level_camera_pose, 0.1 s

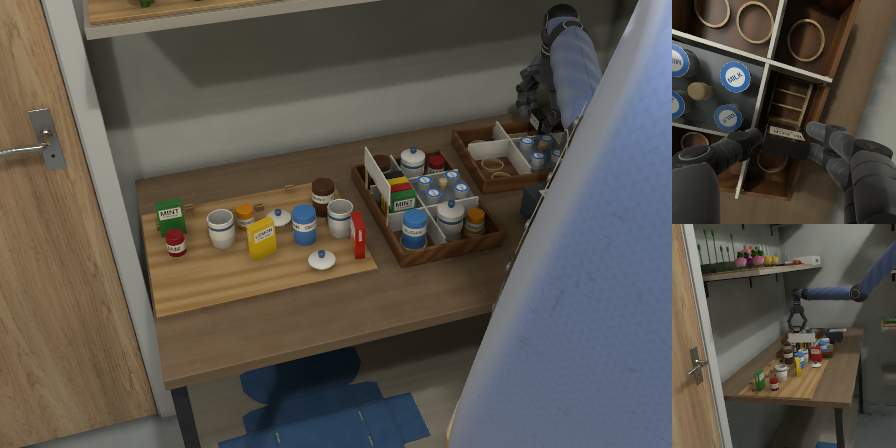R 498 937 1585, -2 100 7, -39 -8 92, 57, tips 0 -41 177, 15 38 178, -15 40 178. Base. Camera 1021, -1 63 78, 100 2 0
R624734646498600507461492592057t500500500i500500500m500500500 B500500500

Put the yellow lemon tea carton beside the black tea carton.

R624731646497600507461492592057t500499500m500499500
